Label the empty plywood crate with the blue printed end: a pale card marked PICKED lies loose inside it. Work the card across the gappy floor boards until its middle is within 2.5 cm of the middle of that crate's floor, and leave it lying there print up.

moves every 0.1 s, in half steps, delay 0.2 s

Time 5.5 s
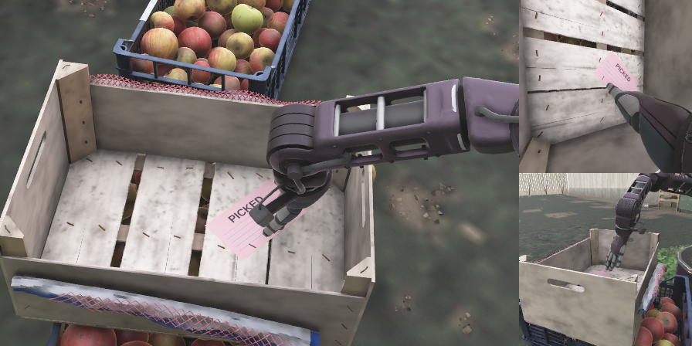C549 R526696388549580465460556573024t547587563i522618585m504629586r485622582l467601574e576623370

R501508521509534518500l500502498e527504517
R501510521509534518500l500502498e527508517
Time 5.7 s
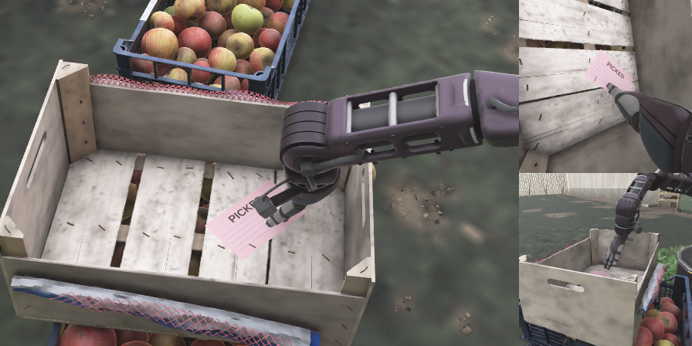C549 R526697390539584462466551579024t547587563i522618585m504628586r485622582l467602574e579622372

R500510518508532517500e524510515
R500510513507526514500l499501498e520512514
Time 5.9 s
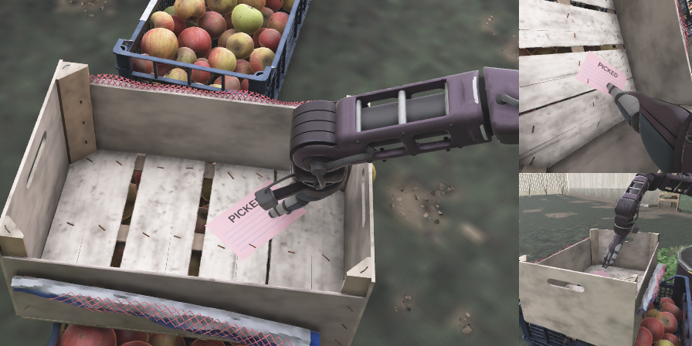C549 R526698392530587461472547584024t547587563i522618585m504628585r485622582l467603572e581622374

R498506508e514512509
R500504504503506504500e510512507
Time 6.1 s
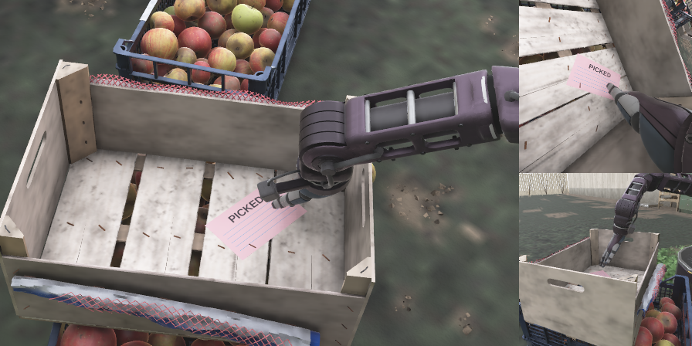C549 R526699394520590461479543588024t547587563i522618585m504628585r485622582l467604571e584623375

R499500502l500501499
R500500500l500501499
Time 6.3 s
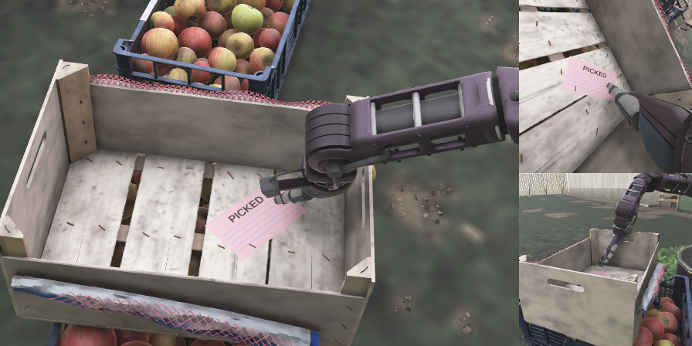C549 R526700395515591461483541590024t547587563i522618584m504628585r485622582l466603572e585625376

hold
Rl500501498
